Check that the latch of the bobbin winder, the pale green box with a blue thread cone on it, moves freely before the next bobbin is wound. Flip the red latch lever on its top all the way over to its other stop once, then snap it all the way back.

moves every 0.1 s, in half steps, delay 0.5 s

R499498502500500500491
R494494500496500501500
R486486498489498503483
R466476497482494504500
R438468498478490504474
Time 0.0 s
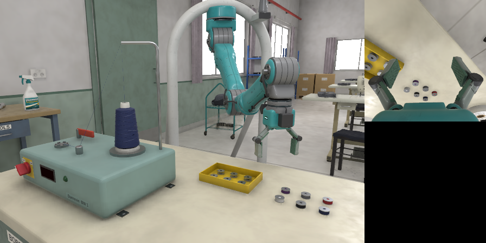C512 R565563426500600500599500516096

R417464502478488506500
R405466507482488505488
R396468509486486505500
R392472514490486506490
R394474517493488504500
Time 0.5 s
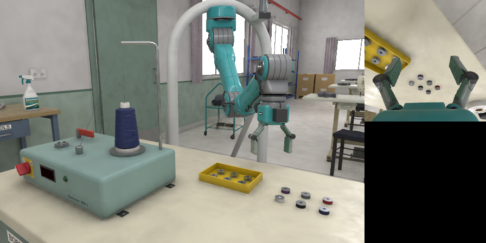C512 R559560425498600490598504519082

R394476517495490505490
R391476518496492505500
R393478521496492505490
R395476521497490503500
R395476521497490503490
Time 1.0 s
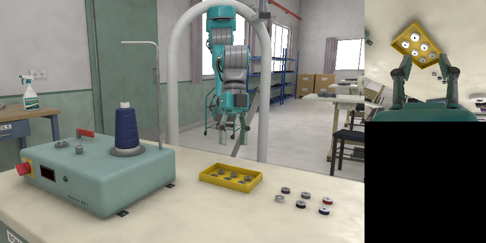C512 R528551428496597475594512531052

R395474521499492504500
R395472521499492504500
R395470521499490504500
R395470521501488504500
R395470519501486504500
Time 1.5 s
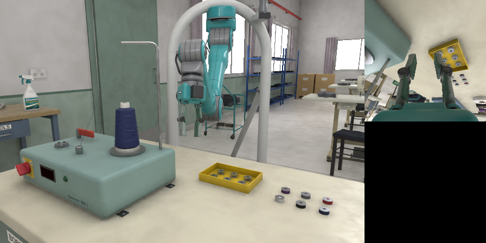C512 R501546432495596472591516538032

R396468517501486502500
R396468515503484503500
R394472515503482503500
R399478512504482501500
R408484510504484499500
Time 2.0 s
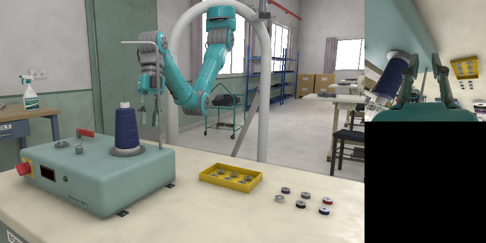C512 R469538438495596471585519549026

R424490506504486499500
R437498504504488499500
R452504501504490501500
R468504502502494501500
R485502502
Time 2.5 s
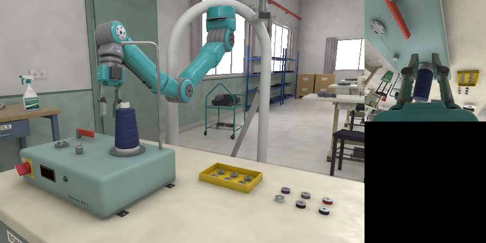C512 R440532441500597474576517563026

R495500503499498502500
hold
hold
hold
hold
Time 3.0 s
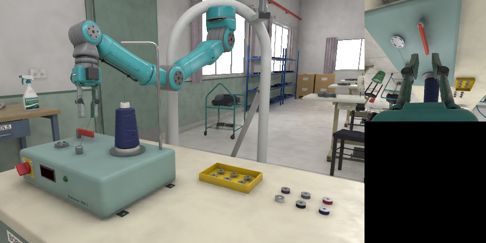C512 R428533441503597478571514569026

hold
R504494501
hold
R503494503
hold
hold
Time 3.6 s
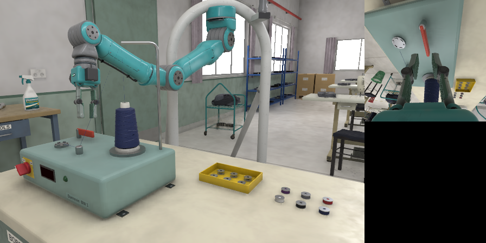C512 R428533441502597478570514570026

R504510501
R507526498
R507536496
R505538495
R504538495
R502534494
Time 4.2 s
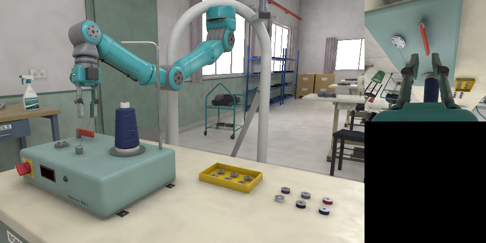C512 R428533441502597477570514570026

R503524497
R503512497500502500500
R498504493500510500500
R491498489500518500500
R485496486500526500500
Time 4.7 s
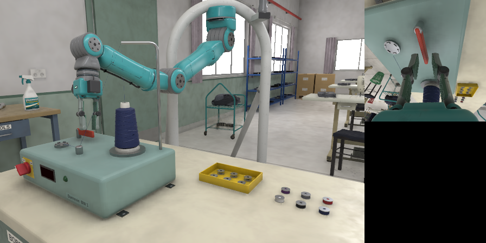C512 R429544440503597478570514570026

R479496484499532502500
R475496485499534502500
R472496488500536500500
R473494493500534500500
R476494498498530501500
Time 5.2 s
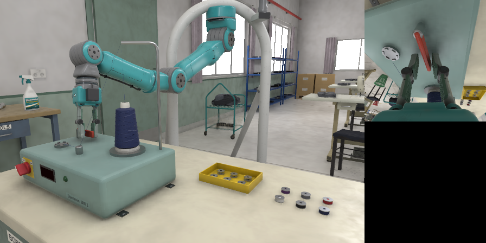C512 R428548437501598478577513563026

R482494499498522501500
R487496501500514500500
R493496502500508500500
hold
R499496504499500502500
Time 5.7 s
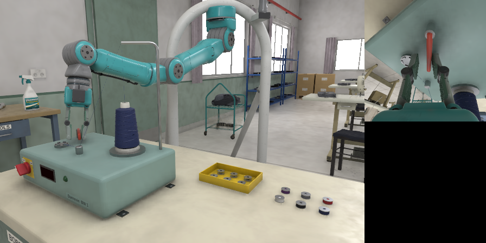C512 R420548433494598479593513535026

hold
hold
R509496505499490502500
R519496505499478502500
R531498506500470500500
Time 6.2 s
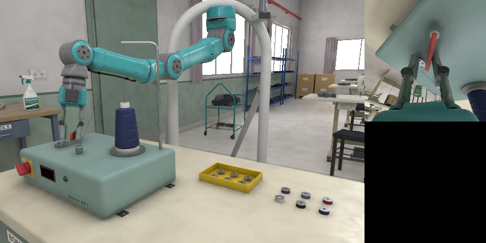C512 R418547433492598480596513525026

R536498512500466500500
R537498518500464500500
R534498522500464500500
R525496523500468500500
R519498522501472498500
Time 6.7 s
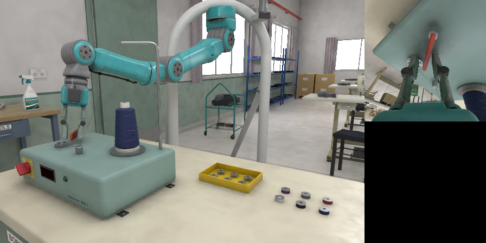C512 R421547433493597479593514535026

R514498518501480498500
R510496515500486500500
R506496508500492500500
hold
hold
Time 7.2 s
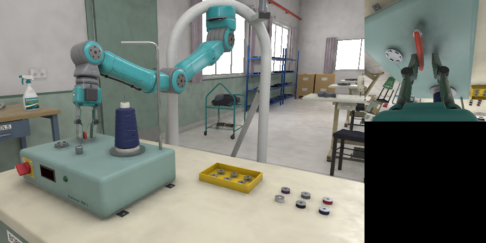C512 R429547438500597477576515563026

R499490502
R498480501500500500531
R497462503
R496448507500502500540
R495436509500502500540
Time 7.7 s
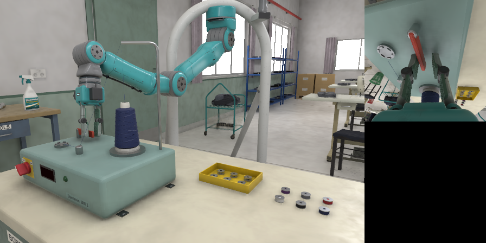C512 R430547440502597478570514570026

R500432508500500500540
R502434509500500500540
R500442508500500500540
R500458506500500500530
R501472504
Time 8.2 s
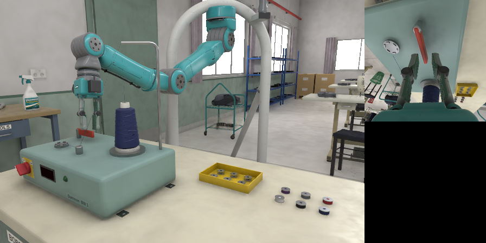C512 R429540440502597478570514570026

R501486502
hold
hold
R501496502
hold
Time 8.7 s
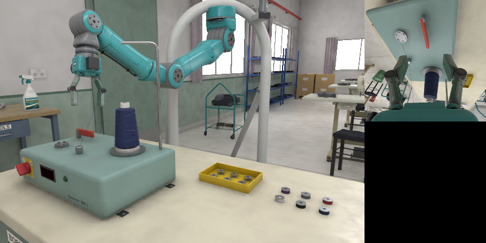C512 R429524442502597477570515569081

hold
hold
hold
hold
hold
R501496504
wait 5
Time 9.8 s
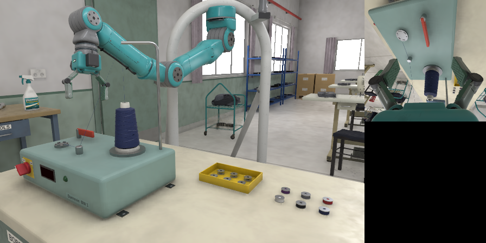C512 R429523442502597478571514569096

hold
hold
hold
hold
hold
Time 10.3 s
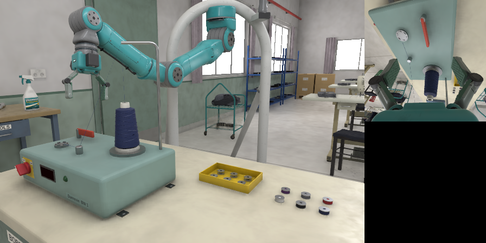C512 R429523442502597478571514569096

hold
hold
hold
hold
hold
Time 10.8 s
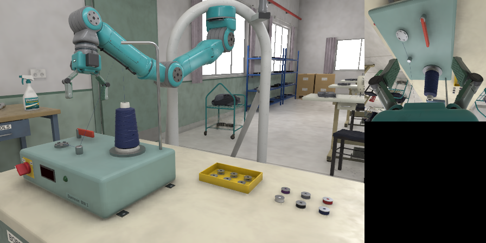C512 R429523442502597478571514569096

done
